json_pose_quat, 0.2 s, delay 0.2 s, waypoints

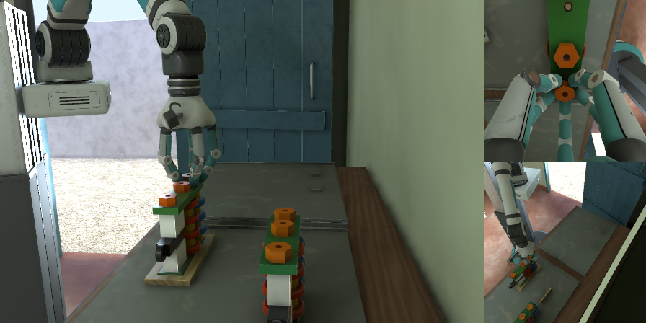R 315 -520 153, 0 0 -100, -25 97 0, 27, tips 0 -21 146, 20 -6 147, 13 17 147, -13 18 147, -20 -6 147. Base. Camera 213 -1340 358, 24 95 -22, 97 -25 -3
{"arm": {"position": [0.315, -0.520, 0.153], "rotation": [0.002, 0.128, -0.992, 0.000], "gripper": 0.027, "thumb": [0.000, -0.021, 0.146], "index": [0.020, -0.006, 0.147], "middle": [0.013, 0.017, 0.147], "ring": [-0.013, 0.018, 0.147], "little": [-0.020, -0.006, 0.147]}, "base": [0.000, 0.000, 0.000]}

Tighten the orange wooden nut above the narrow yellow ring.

{"arm": {"rotation": [0.002, -0.047, -0.999, 0.000], "gripper": 0.009, "thumb": [0.000, -0.015, 0.143], "index": [0.011, -0.003, 0.141], "middle": [0.006, 0.009, 0.142], "ring": [-0.006, 0.009, 0.142], "little": [-0.010, -0.004, 0.142]}, "base": [0.000, 0.001, 0.000]}
